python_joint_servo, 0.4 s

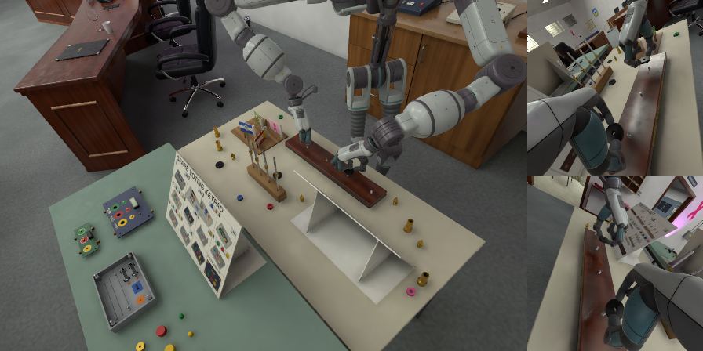R joints 91 104 -147 135 -16 -37 92, 237 -427 76, 0 -1 -100, 100 0 0, 19, tips 25 30 135, 26 83 135, 9 56 79. L joints 64 7 -88 85 76 -52 -34, 469 -294 78, 1 0 -100, 26 96 0, 20, tips 24 -30 134, 25 -84 135, 9 -55 79. Torso joints 566. Base. Camera 1288 -595 1017, -68 -3 -73, 11 98 -14
right.servo_j([1.581, 1.807, -2.561, 2.354, -0.281, -0.644, 1.599])
right.gripper.move(0.019)
right.move_thumb(0.025, 0.030, 0.135)
right.move_index(0.026, 0.083, 0.135)
right.move_middle(0.009, 0.056, 0.079)
left.servo_j([1.109, 0.124, -1.538, 1.479, 1.330, -0.915, -0.595])
left.gripper.move(0.020)
left.move_thumb(0.024, -0.030, 0.134)
left.move_index(0.025, -0.084, 0.135)
left.move_middle(0.009, -0.055, 0.079)
torso.move(0.566)
base.move(0.000, 0.000, 0.000)

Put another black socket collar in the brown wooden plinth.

right.servo_j([1.474, 1.703, -2.495, 2.332, -0.247, -0.679, 1.663])
right.gripper.move(0.004)
right.move_thumb(0.025, 0.042, 0.130)
right.move_index(0.027, 0.071, 0.130)
right.move_middle(0.009, 0.056, 0.080)
left.servo_j([1.093, 0.127, -1.572, 1.494, 1.278, -0.912, -0.554])
left.gripper.move(0.005)
left.move_thumb(0.026, -0.042, 0.130)
left.move_index(0.027, -0.074, 0.132)
